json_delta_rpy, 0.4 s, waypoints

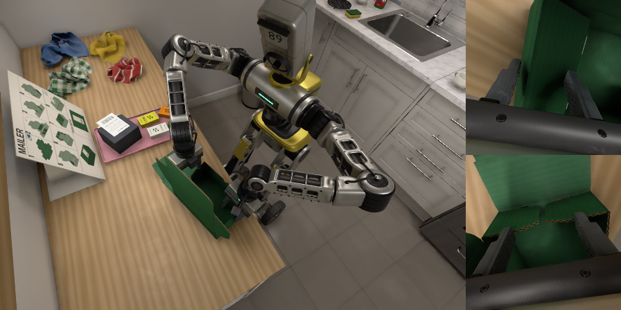R 467 -9 82, 0 7 -100, -100 -6 -1, 75. L 448 201 74, 32 -14 -94, 6 -98 17, 55. Base. Camera 700 410 864, -43 -39 -81, -75 66 7

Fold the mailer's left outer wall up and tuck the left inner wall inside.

{"right": {"position": {"x": -0.5, "y": -1.1, "z": -8.0}, "rotation": {"roll": -0.3, "pitch": 0.5, "yaw": 0.0}}, "left": {"position": {"x": 15.7, "y": 15.7, "z": -29.1}, "rotation": {"roll": 9.2, "pitch": -6.7, "yaw": 0.3}}, "base": {"forward": -0.1, "left": 0.0, "turn_left": 0.0}}
